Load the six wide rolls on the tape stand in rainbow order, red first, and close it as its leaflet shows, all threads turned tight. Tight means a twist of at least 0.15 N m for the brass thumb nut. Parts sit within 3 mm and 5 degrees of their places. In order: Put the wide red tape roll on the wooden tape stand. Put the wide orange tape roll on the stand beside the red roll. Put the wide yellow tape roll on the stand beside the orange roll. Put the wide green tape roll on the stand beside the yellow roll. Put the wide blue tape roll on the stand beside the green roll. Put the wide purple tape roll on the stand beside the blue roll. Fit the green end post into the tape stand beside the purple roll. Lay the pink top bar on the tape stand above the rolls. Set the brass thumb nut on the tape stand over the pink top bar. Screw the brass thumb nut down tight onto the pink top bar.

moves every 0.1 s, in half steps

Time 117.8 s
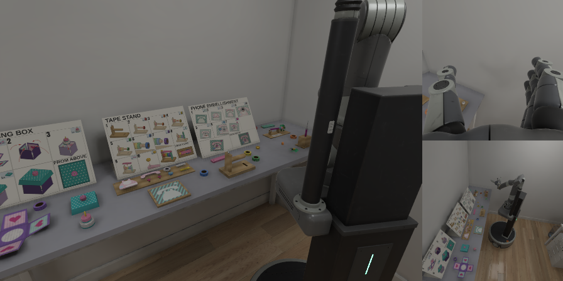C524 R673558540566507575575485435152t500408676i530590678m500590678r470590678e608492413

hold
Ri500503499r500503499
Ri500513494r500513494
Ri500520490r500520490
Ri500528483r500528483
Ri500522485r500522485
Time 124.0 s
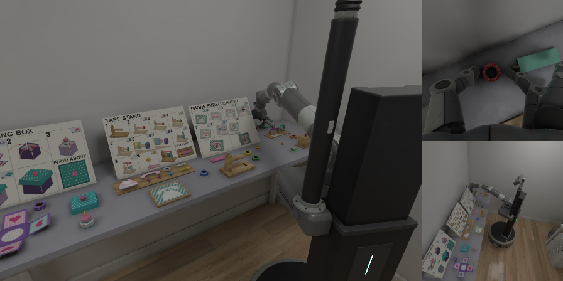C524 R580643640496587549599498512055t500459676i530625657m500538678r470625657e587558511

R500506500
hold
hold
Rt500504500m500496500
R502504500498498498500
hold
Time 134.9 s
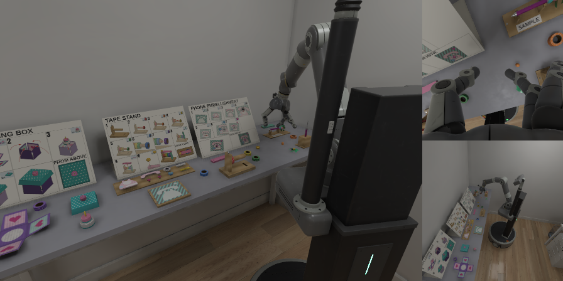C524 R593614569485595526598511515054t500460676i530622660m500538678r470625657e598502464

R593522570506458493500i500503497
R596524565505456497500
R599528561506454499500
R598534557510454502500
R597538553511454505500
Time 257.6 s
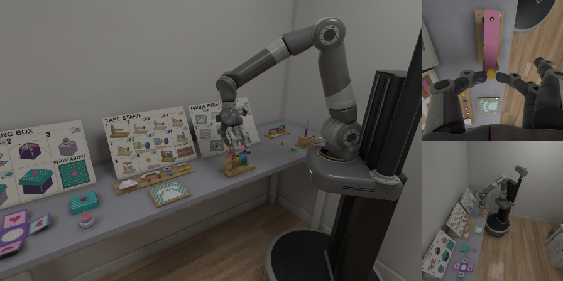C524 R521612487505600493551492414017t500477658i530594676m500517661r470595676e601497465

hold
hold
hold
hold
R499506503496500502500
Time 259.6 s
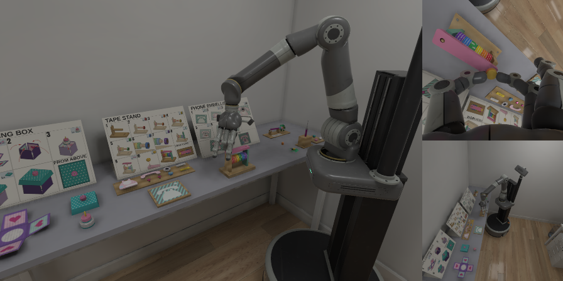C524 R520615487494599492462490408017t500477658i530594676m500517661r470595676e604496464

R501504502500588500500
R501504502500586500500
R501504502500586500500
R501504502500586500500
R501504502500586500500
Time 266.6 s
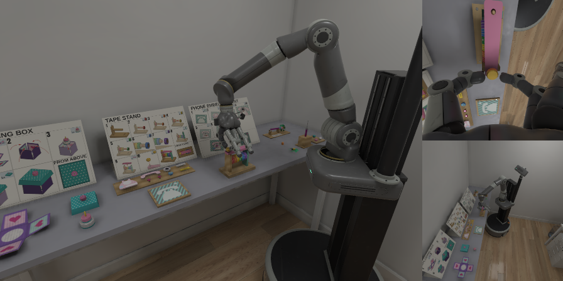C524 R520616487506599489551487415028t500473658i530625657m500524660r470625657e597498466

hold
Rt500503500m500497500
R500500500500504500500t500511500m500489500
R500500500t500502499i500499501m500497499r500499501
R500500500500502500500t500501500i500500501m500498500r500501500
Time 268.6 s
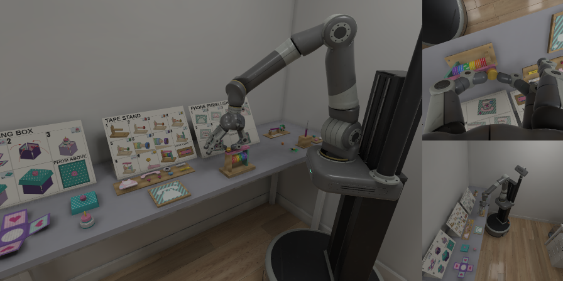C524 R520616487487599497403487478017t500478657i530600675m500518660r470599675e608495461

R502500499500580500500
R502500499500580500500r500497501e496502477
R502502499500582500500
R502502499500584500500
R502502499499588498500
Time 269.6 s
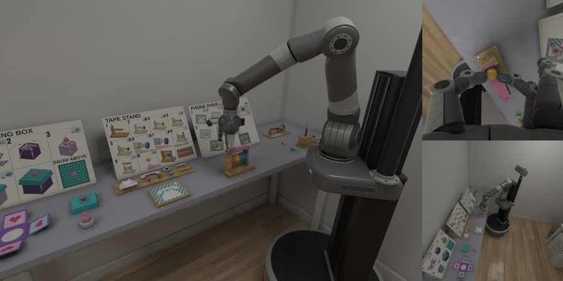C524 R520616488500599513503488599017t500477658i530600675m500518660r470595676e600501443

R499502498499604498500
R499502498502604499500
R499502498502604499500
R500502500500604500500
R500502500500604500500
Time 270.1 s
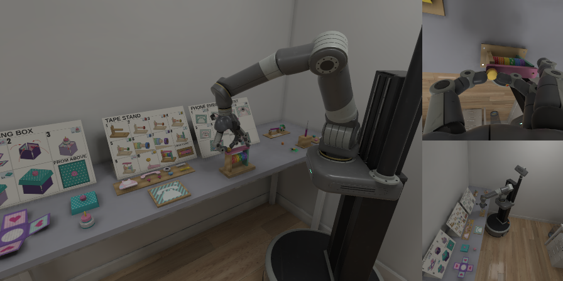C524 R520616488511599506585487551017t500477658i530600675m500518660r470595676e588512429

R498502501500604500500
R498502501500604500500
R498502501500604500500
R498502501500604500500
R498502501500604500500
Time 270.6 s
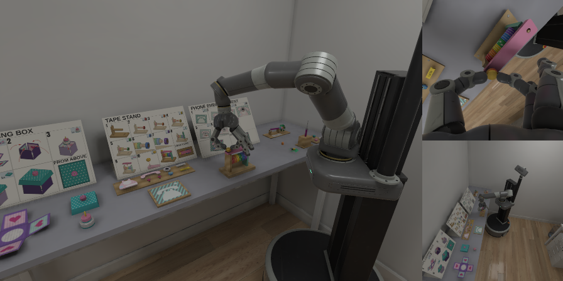C524 R520616487511599494588487455017t500478658i530600675m500518660r470595676e577525420

R499502503500604500500
R499502503500596500500
R498502501500558500500
R499502503500520500500
Rm500490494
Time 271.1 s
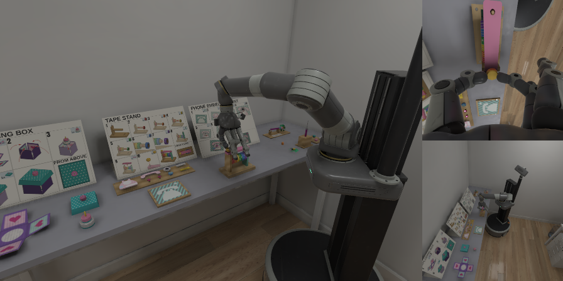C524 R520616487506599489550488414017t500478657i530600675m500518660r470595676e571535414

hold
Rt500503499m500492496
R499502503500496500500t500501500m500497499
R499502503500492500500t500499500m500501500
R499502503500482500500t500497500m500502500
R501502502499468498500t500496500m500503500
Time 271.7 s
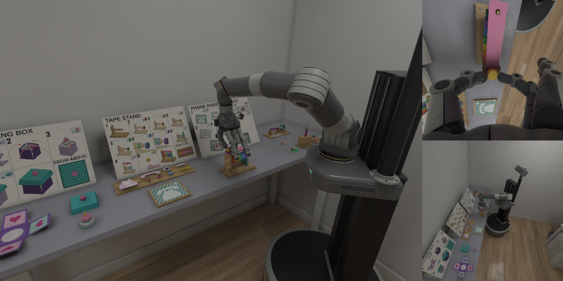C524 R520617488507599490558488419020t500477657i530600675m500520660r470595676e572534415

R500500500499436498500t500496500m500504500
R499500498500406500500i500503498m500504500r500504498
R499498498501394502500t500499500i500513492r500515492
R499498498500394500500i500515491r500520489
R499500498500394500500i500514490r500519488
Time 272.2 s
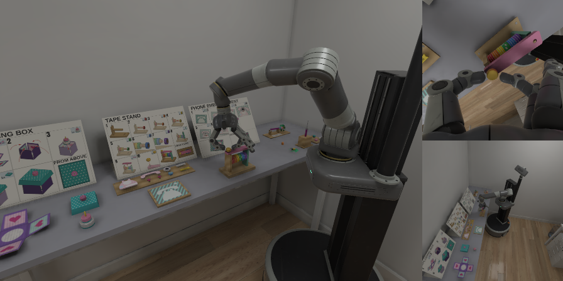C524 R520617488513599499599487496027t500474657i530613666m500524660r470611668e579522421

R499500498500394500500i500509493r500515489
R501498497500396500500i500506495r500510492
R502498499501396502500i500506495r500507494
R502500499501394502500i500505496
R502500499500394500500i500505496
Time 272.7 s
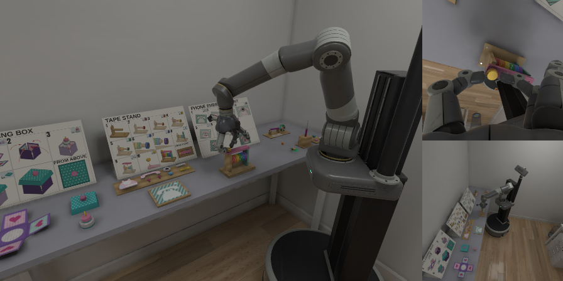C524 R520617487507599510554487583027t500474657i530618663m500524660r470624657e591509431

R502500499500396500500i500505496
R502500499500396500500i500505495
R502498499500396500500i500504496
R501498502500396500500i500504496
R501500502500396500500i500503497
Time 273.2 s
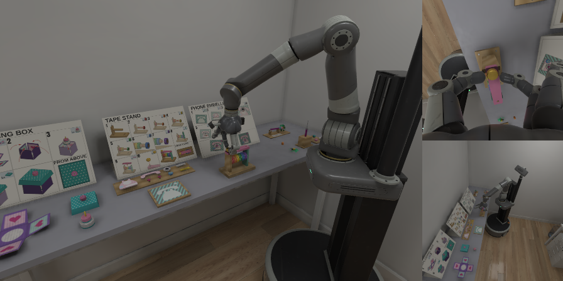C524 R520617487495599512458487590027t500474657i530621661m500524660r470624657e602499447

R503500501501400502500
R502500499498406501500
R501498502498412501500i500503497
R501500502500416500500i500503497
R501500502500418500500i500503497
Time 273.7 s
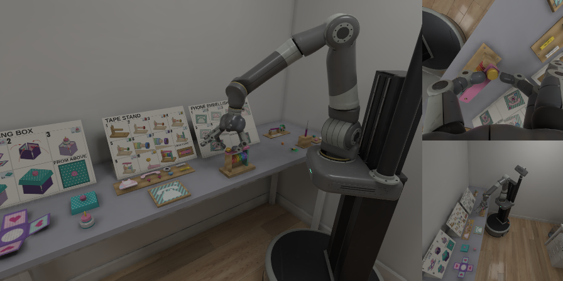C524 R520617487488599504404487525027t500474657i530618663m500524660r470624657e608495459

R500500500500420500500i500503497
R501500502500420500500i500503497e495500509
R501498502500420500500
R498500501500418500500i500505496
R498500501499418498500i500506495
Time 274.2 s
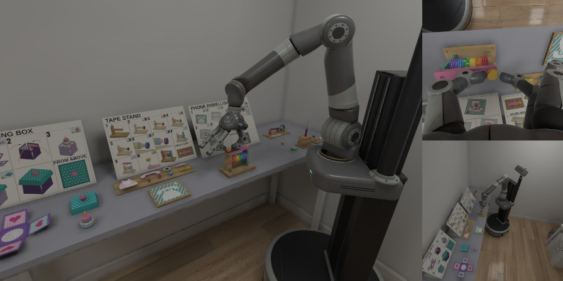C524 R520616487489599494414487450027t500474657i530617664m500524660r470624657e607495462

R499500503499418498500
R500500500498418501500i500505496
R498500501498414501500i500505496
R498500501500412500500i500505496
R498500501500410500500i500503497
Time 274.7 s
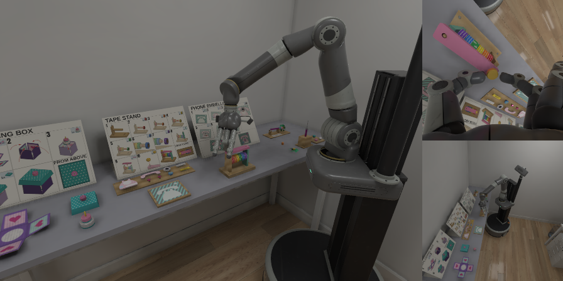C524 R520616487497599488479487403027t500474657i530623659m500524660r470624657e602497465

R500502500500408500500
R500500500500404500500e477508502
R500500500500404500500
R499500498500434500500
hold
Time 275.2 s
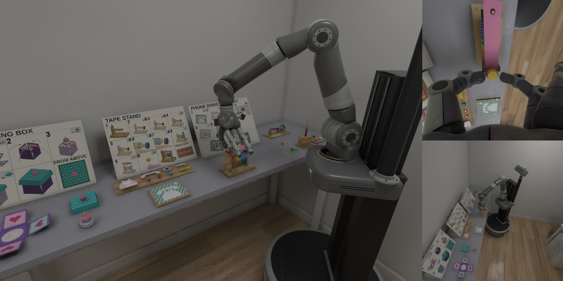C524 R520616487506599489551487415027t500474657i530624657m500524660r470624657e597498467

R500500500
hold
Rt500502500m500497499
Rt500511500m500489499
Rt500501500i500499501m500497499r500499501
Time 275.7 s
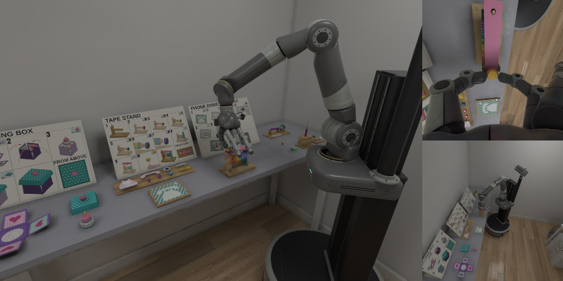C524 R520616487506599489550487414018t500478658i530624657m500519660r470624657e597499467

R500500500500502500500t500500501i500501500m500499500r500501500
Rt500499499m500498499
R500500500500504500500t500502499i500496503m500494498r500496503
R500500500500510500500t500503498i500493506m500493497r500493506
R501500502500526500500t500504498i500492506m500493497r500493506
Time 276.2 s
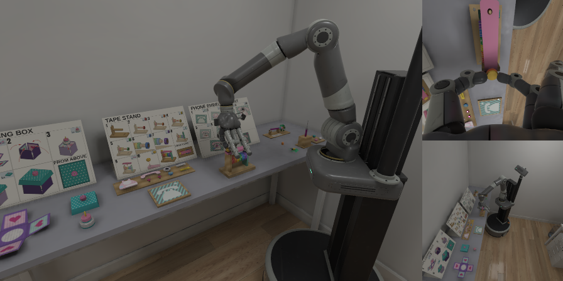C524 R520617487505599488544487411018t500478657i530617664m500519660r470617664e597498466

R499500503500544500500i500495504m500492497r500495504
R501500502500566500500t500504498i500496503m500491496r500496503
R501500502500584500500i500498501r500495503
R501500502500592500500i500498501r500495503
R501500502500592500500t500504498i500499500r500495503
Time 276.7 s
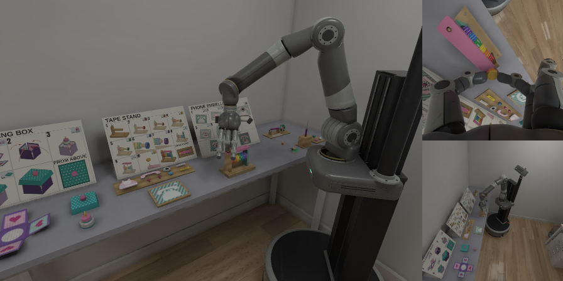C524 R520617487496599488475487404018t500478657i530606672m500519660r470609669e601497465

R501500502500590500500i500502499r500493504e519494485
R501500502500588500500r500493504
R501500502500584500500m500490496r500493504
R501500502500582500500i500502498r500494503
R501500502500580500500
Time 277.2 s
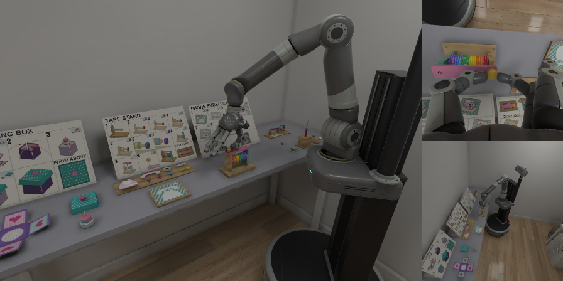C524 R520616487488599494413487453017t500478657i530605672m500519660r470600674e606495462

R501500502500580500500
R501500502500580500500r500497501
R501500502500580500500
R503502501500580500500r500497501
R502502499500582500500e495504474
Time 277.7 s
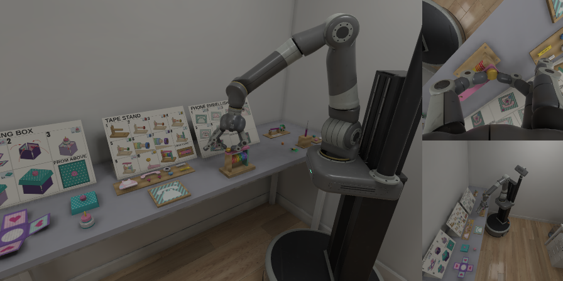C524 R520617487487599504405487528017t500478657i530602674m500518660r470595676e608495460

R502502499499584498500
R502502499499586498500
R500502500500590500500
R502502499500596500500
R500502500500600500500e470522443
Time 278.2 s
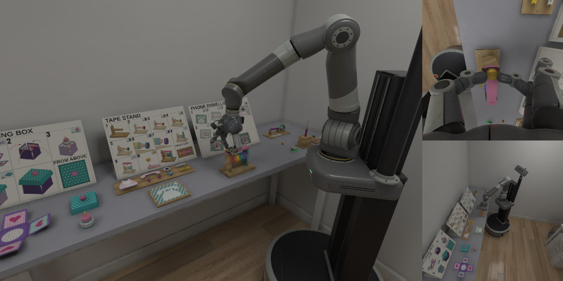C524 R520617488495599512461487591017t500477657i530602674m500518660r470595676e604497450

R500502500500604500500
R499502498500604500500
R499502498500604500500
R499502498500604500500
R499502498500604500500
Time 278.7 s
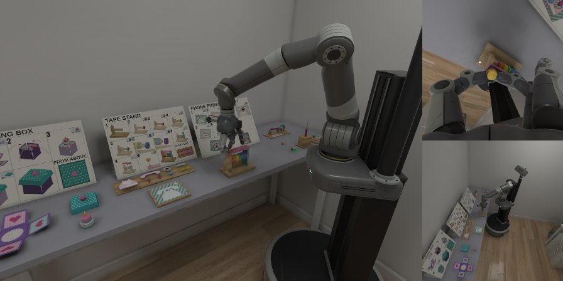C524 R520617488507599511556487582017t500477657i530602674m500518660r470595676e593506434

R497502499500604500500
R498502501500604500500
R498502501500604500500
R498502501500604500500
R498502501500604500500
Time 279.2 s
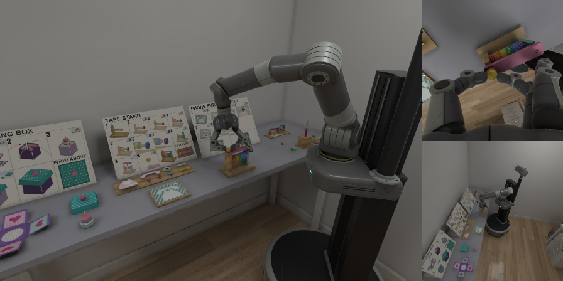C524 R520617487513599501599487507017t500477657i530602674m500518660r470595676e581519423

R498502501498604501500
R498502501498604501500
R498502501500604500500
R499502503499600498500
R498502501499566498500
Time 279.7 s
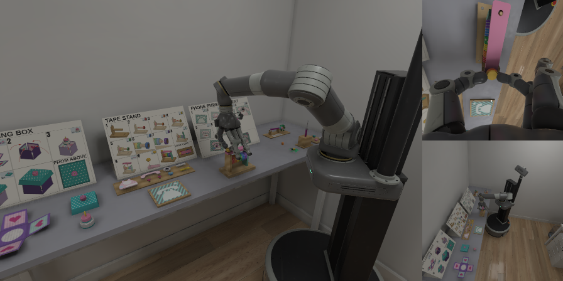C524 R520617487507599489555487417017t500478657i530602674m500518660r470595676e572533416

R498502501500526500500
R499502503t500504499m500490495
hold
Rt500503499i500506497m500491495
R499502503500496500500t500501499i500502499m500496498
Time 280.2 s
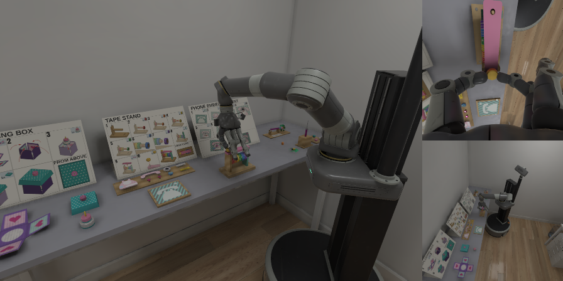C524 R520617487506599489550487414017t500478658i530604673m500519660r470595676e571535414

R499502503500494500500t500499500i500499500m500501500
R499502503500484500500t500498500m500502500
R498502501500472500500t500496500i500498501m500503500
R500502500500442500500t500495500m500504500
R500500500500408500500t500497500i500505498m500504500r500505497
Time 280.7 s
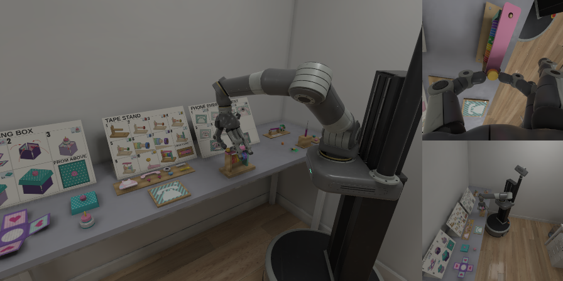C524 R520617488509599491570487430023t500475657i530602674m500522660r470595676e573531417

R499498498500392500500i500508495r500511494
R499498498500390500500i500513491r500516491
R501500497500390500500i500508495r500516491
R501500497500390500500i500513490r500514491
R501500497500392500500i500508494r500512491
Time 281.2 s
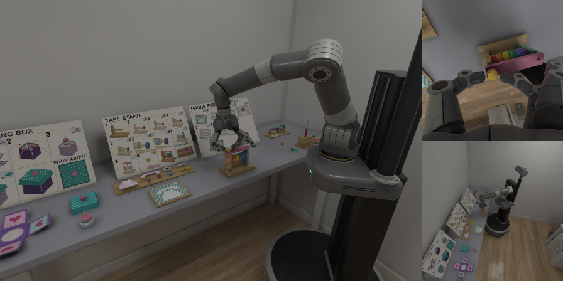C524 R520617487512599504592487536028t500473657i530616664m500524660r470616664e583517425

R500498500501392502500i500509492r500510492
R500498500501392502500i500506494
R502500499500392500500
R502500499500392500500i500503497
R502500499501392502500i500502499
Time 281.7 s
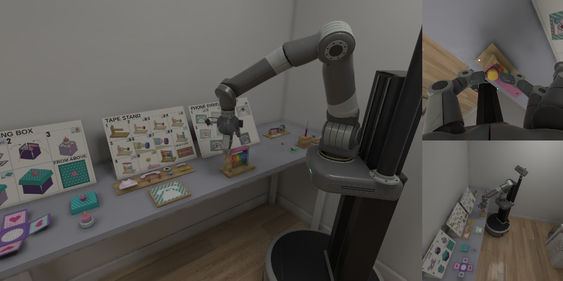C524 R520617487504599512524488596028t500473657i530624657m500524660r470624657e595504438

R503498501501392502500
R503498501500390500500
R501500502500396500500
R500500500500402500500
R500500500500408500500
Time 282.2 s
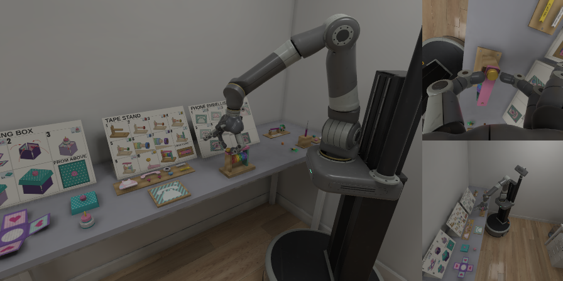C524 R520617487491599509424487564028t500473657i530625657m500524660r470624657e605497454

R503500501500414500500
R501500502500416500500
R501498502498416501500
R501500502498418501500
R501500502500420500500
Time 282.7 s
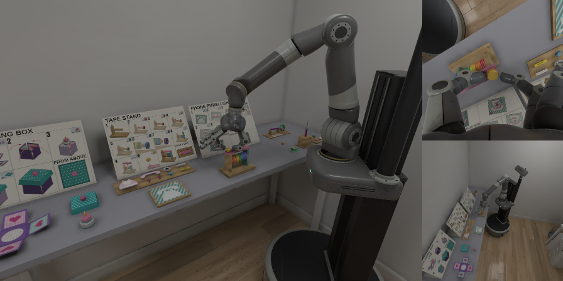C524 R520617487487599499401487490028t500473657i530625657m500524660r470624657e608495461

R500500500500420500500e489502505
R498500501500420500500
R498500501500418500500
R499500503500416500500
R501500502499416498500
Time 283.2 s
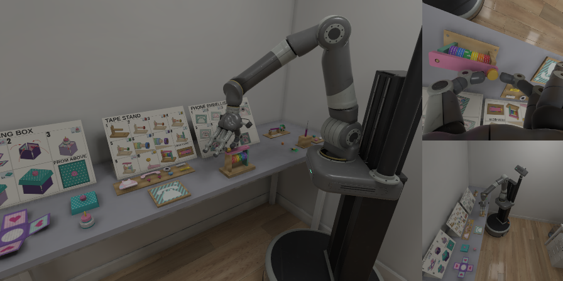C524 R520617487492599490438487422028t500473657i530625657m500524660r470624657e605496463

R498500501499414498500
R498500501500412500500
R498500501500408500500
R500500500500406500500
R500500500500418500500e478508501
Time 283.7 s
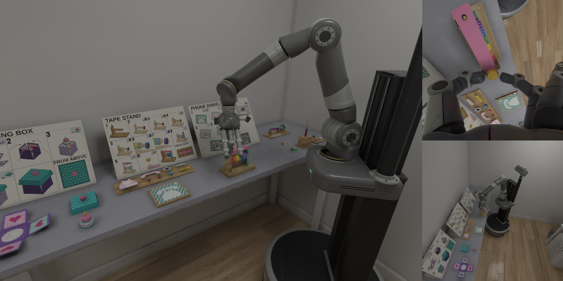C524 R520617487502599488519487403028t500473657i530625657m500524660r470624657e599498466

R500500500500454500500
R500500500500486500500
hold
R500500500
Rt500506501m500494500
R500500500500502500500t500501500m500499499
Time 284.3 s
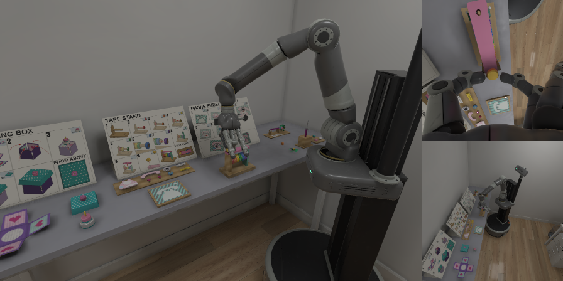C524 R520617487504599488531487406026t500474658i530625657m500523660r470624657e597498466

R500498500t500502499i500499501m500496498r500498502
R500498500500502500500t500503500i500500499m500495500r500501499
R500500500500504500500m500496500
R500500500500506500500t500504501i500501499m500496501r500501499
R500500500500514500500t500504500m500501500
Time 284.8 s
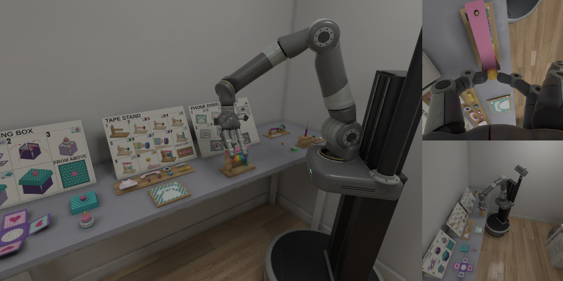C524 R520617487503599488529487405017t500478658i530621660m500519660r470624657e598498466

R500500500500532500500t500500499i500503497m500497499r500499501
R502502499500554500500t500501498i500500499m500495497r500495504
R502502499500574500500i500497502r500493506
R503500501500588500500t500502499i500498502m500494498r500492506
R503500501500590500500i500499500r500492506
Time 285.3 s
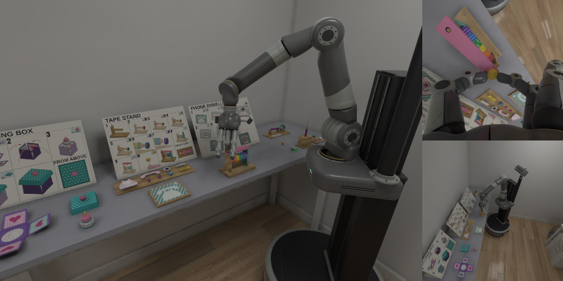C524 R520617487496599488473488405017t500478657i530615665m500518660r470618662e601497465

R502500499500588500500m500495498r500493505
R502502499500586500500i500501499r500494504
R502502499500584500500
R502502499500580500500
R502502499500580500500e512498484
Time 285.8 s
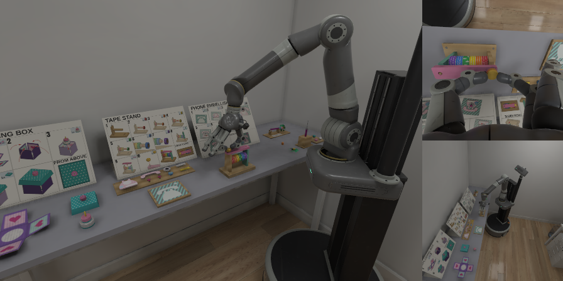C524 R520617487489599494415487449016t500478657i530612667m500518660r470610668e606495463

R502502499500580500500
R502502499500580500500
R502502499500580500500
R501502497500582500500
R499502498500584500500
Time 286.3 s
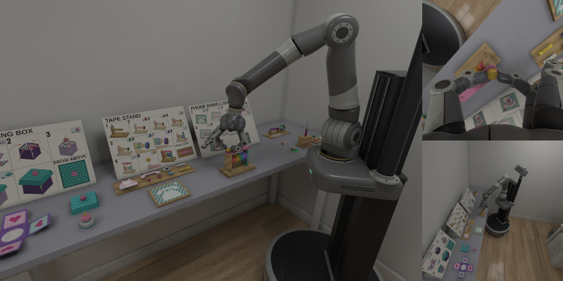C524 R520617487488599503403487523016t500479657i530612667m500518660r470610668e608495459

R499502498500586500500e487506466
R499502498500590500500
R499502498502596499500
R499502498502602499500
R499502498500606500500
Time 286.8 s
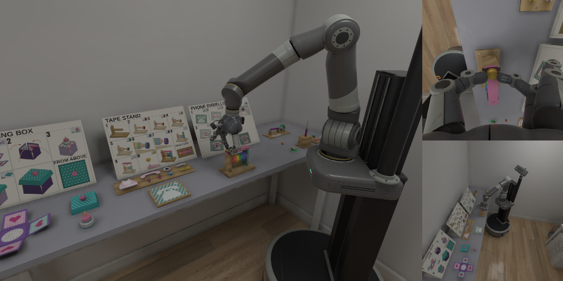C524 R520617487496599512465487593016t500479657i530612667m500518660r470610668e603498448

R499502498500608500500e459532437
R498502501500608500500
R498502501500608500500
R498502501500608500500
R498502501499608498500
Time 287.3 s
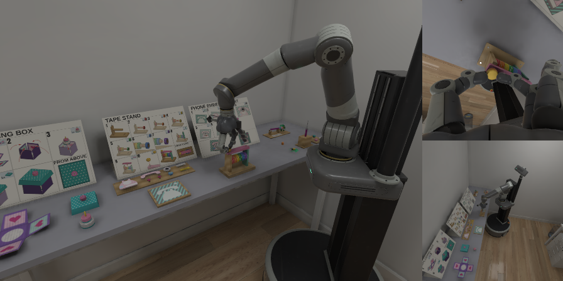C524 R520617487506599511554488583016t500479657i530612667m500518660r470610668e591508433

R498502501499608498500
R498502501500608500500
R498502501500608500500
R499502503500608500500
R501502502499608498500
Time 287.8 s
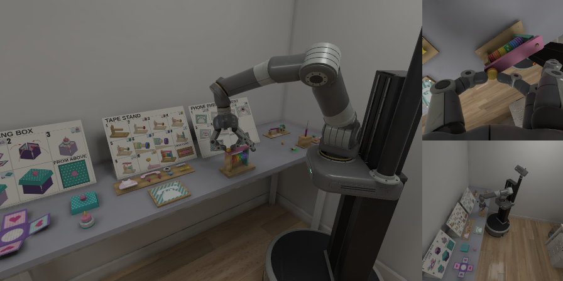C524 R520617487512599499599488495016t500479657i530612667m500518660r470610668e580521422

R501502502499608498500i500503498m500493497r500498502
R501504502500608500500t500503499i500502498r500496503
R501502502500604500500i500501499r500495503
R501502502500568500500i500499500m500492496
Rt500504499i500501500m500491496r500495503
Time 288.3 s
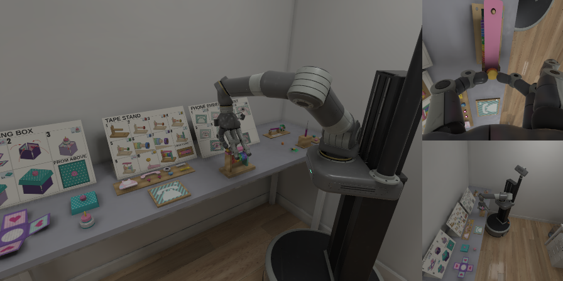C524 R520617487506599489548488413016t500479657i530609669m500518660r470605671e572534414

Ri500501499m500490495r500494503
Ri500501499r500493504
Ri500499500m500492496r500496502
Rt500501500m500497499r500501499
R500502500499494498500t500499500i500501500m500501500r500504498
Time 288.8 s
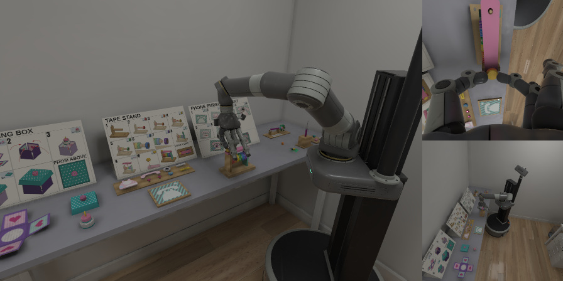C524 R520617487506599489547488412016t500479657i530609669m500518660r470599675e572535414

R500502500499484498500t500498500i500500501m500502500
R500502500500470500500t500496500i500500501m500504500r500503499
R500502500500442500500t500495500i500499501m500505500
R500500500500416500500t500497500i500504497m500504500r500506496
R498500501500404500500i500509493r500513491
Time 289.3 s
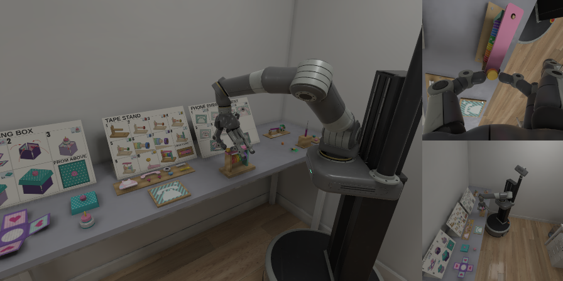C524 R520617487510599492579487440025t500474657i530610669m500523660r470605672e575528418

R499500498500402500500i500512491r500515490
R499500498500404500500r500513490
R500498500500404500500i500507494r500509493
R500498500500404500500i500504496
R501500497500404500500i500503497r500504497
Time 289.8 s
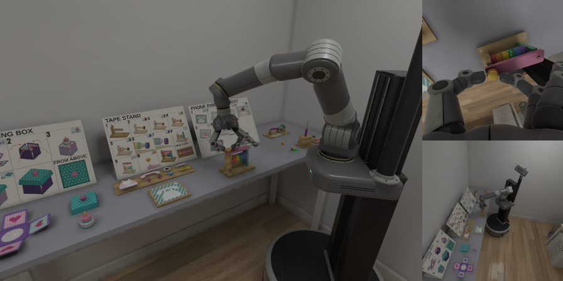C524 R520617488513599503595487529026t500474657i530622659m500524660r470623658e583516426

R501500497501404502500
R502498499501404502500
R502498499500404500500
R500500500500404500500
R503500501500404500500
